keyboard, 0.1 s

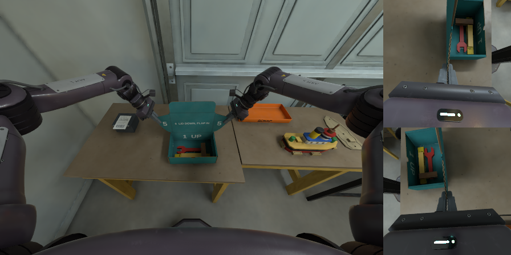R 180 490 472, -50 87 0, 1 1 100, 2. L -173 490 471, 50 87 -4, -6 -1 -100, 2. Base. Head 0 49. Camera 662, 0 76 65, 100 0 0

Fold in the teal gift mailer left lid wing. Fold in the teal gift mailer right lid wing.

R> a1 s6 e7 L> d1 f1 s5 q5
